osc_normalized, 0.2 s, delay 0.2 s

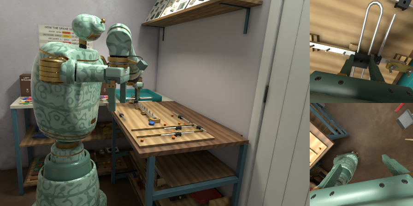R 412 -390 271, 0 0 -100, 0 -100 0, 110. L 289 519 104, 1 1 -100, -49 87 0, 39. Base. Camera 614 -1061 440, -11 97 -23, 99 13 6

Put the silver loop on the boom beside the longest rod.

[0.000, 0.000, 0.000, 0.000, 0.000, 0.000, -1.00, 0.011, 0.007, -0.023, -0.004, 0.008, 0.000, 1.00, 0.000, 0.000, 0.000]
